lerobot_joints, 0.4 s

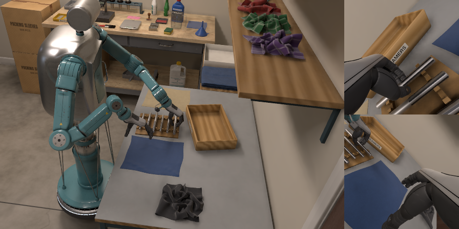R joints -6 40 7 143 31 -89 27, 358 -309 970, 0 0 -100, 100 0 0, 96, tips 15 -12 123, 21 106 124, 4 106 125. L joints 57 1 -77 60 18 -61 64, 557 -29 826, 0 0 -100, -100 10 0, 12, tips 15 -33 124, 21 -60 125, 4 -60 126. Torso joints 364. Base. Camera 446 -1463 1960, 5 80 -59, 100 -2 6
{"right_j1.pos": -6.4, "right_j2.pos": 39.8, "right_j3.pos": 7.2, "right_j4.pos": 142.6, "right_j5.pos": 31.1, "right_j6.pos": -89.4, "right_j7.pos": 26.7, "right_grip.pos": 100, "right_thumb_x.pos": 15.0, "right_thumb_y.pos": -12.0, "right_thumb_z.pos": 123.1, "right_index_x.pos": 21.2, "right_index_y.pos": 105.6, "right_index_z.pos": 124.3, "right_middle_x.pos": 4.0, "right_middle_y.pos": 106.3, "right_middle_z.pos": 125.3, "left_j1.pos": 57.0, "left_j2.pos": 0.6, "left_j3.pos": -77.2, "left_j4.pos": 60.0, "left_j5.pos": 18.2, "left_j6.pos": -60.8, "left_j7.pos": 64.2, "left_grip.pos": 12, "left_thumb_x.pos": 15.5, "left_thumb_y.pos": -33.0, "left_thumb_z.pos": 124.1, "left_index_x.pos": 20.7, "left_index_y.pos": -60.3, "left_index_z.pos": 125.3, "left_middle_x.pos": 4.0, "left_middle_y.pos": -59.6, "left_middle_z.pos": 125.6, "t1.pos": 364.3, "forward.pos": 0.0, "left.pos": 0.0, "turn_left.pos": 0.0}

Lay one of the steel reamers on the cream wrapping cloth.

{"right_j1.pos": -6.4, "right_j2.pos": 39.8, "right_j3.pos": 7.3, "right_j4.pos": 142.6, "right_j5.pos": 31.1, "right_j6.pos": -89.4, "right_j7.pos": 26.7, "right_grip.pos": 100, "right_thumb_x.pos": 15.0, "right_thumb_y.pos": -12.0, "right_thumb_z.pos": 123.1, "right_index_x.pos": 21.2, "right_index_y.pos": 105.6, "right_index_z.pos": 124.3, "right_middle_x.pos": 4.0, "right_middle_y.pos": 106.3, "right_middle_z.pos": 125.3, "left_j1.pos": 57.0, "left_j2.pos": 0.5, "left_j3.pos": -77.2, "left_j4.pos": 59.9, "left_j5.pos": 18.2, "left_j6.pos": -60.8, "left_j7.pos": 64.2, "left_grip.pos": 0, "left_thumb_x.pos": 17.5, "left_thumb_y.pos": -55.2, "left_thumb_z.pos": 115.4, "left_index_x.pos": 20.3, "left_index_y.pos": -45.6, "left_index_z.pos": 119.6, "left_middle_x.pos": 4.5, "left_middle_y.pos": -51.0, "left_middle_z.pos": 121.5, "t1.pos": 364.3, "forward.pos": 0.0, "left.pos": 0.0, "turn_left.pos": 0.0}
